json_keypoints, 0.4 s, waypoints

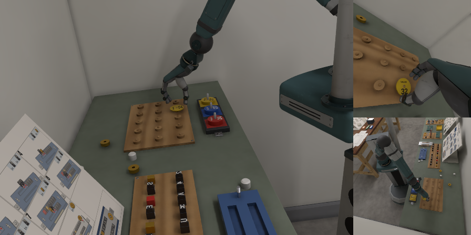R 493 359 48, -1 -1 -100, 79 62 -1, 55, tips 15 12 124, 22 82 126, 4 82 125. Base. Camera -568 743 508, 85 -30 -42, -38 -92 -11
{"arm": {"points": [494.4, 359.9, 167.5, 463.8, 335.9, 48.0, 523.0, 382.2, 47.1], "thumb": [15.0, 11.5, 124.5], "index": [21.5, 81.8, 125.6], "middle": [4.1, 81.6, 125.0]}, "base": [0.0, 0.0, 0.000]}

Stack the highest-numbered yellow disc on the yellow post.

{"arm": {"points": [492.8, 360.9, 144.9, 463.4, 337.1, 25.0, 522.4, 383.7, 24.9], "thumb": [15.1, 11.6, 124.5], "index": [21.5, 82.0, 125.6], "middle": [4.1, 81.1, 125.0]}}
